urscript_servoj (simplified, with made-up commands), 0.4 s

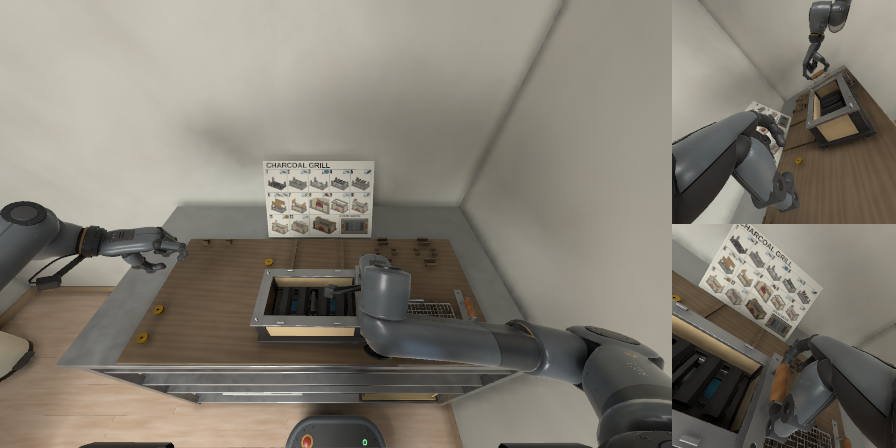R joints 30 48 -66 139 5 -99 88, 422 -74 185, 5 0 -100, 99 -13 5, 37, tips 17 11 115, 27 83 117, 6 45 64, -14 42 56. L joints -12 70 17 102 122 -73 -67, 458 403 231, 13 -28 -95, -40 86 -31, 23, tips 17 -19 108, 26 -73 109, 6 -44 74, -13 -40 66. Torso joints 777. Base. Head 0 45. Camera 131 0 694, 71 0 -71, 0 -100 0
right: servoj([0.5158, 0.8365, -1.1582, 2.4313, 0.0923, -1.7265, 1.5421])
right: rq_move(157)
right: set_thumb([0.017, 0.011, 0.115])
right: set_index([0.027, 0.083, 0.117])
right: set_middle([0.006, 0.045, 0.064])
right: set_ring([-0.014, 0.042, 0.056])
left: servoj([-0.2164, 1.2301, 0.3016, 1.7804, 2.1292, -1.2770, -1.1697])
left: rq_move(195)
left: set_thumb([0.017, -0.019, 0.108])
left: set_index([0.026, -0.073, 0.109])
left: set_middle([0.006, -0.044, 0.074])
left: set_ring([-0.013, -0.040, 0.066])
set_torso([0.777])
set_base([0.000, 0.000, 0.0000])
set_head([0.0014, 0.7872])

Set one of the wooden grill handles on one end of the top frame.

right: servoj([0.5183, 0.8416, -1.1896, 2.4110, 0.0735, -1.7045, 1.5667])
right: rq_move(198)
right: set_thumb([0.019, 0.024, 0.114])
right: set_index([0.026, 0.069, 0.115])
right: set_ring([-0.014, 0.043, 0.056])
left: servoj([-0.2183, 1.2300, 0.3031, 1.7819, 2.1291, -1.2765, -1.1697])
left: set_index([0.027, -0.073, 0.108])
left: set_ring([-0.013, -0.041, 0.066])
set_base([0.000, 0.000, -0.0002])
set_head([0.0017, 0.7890])
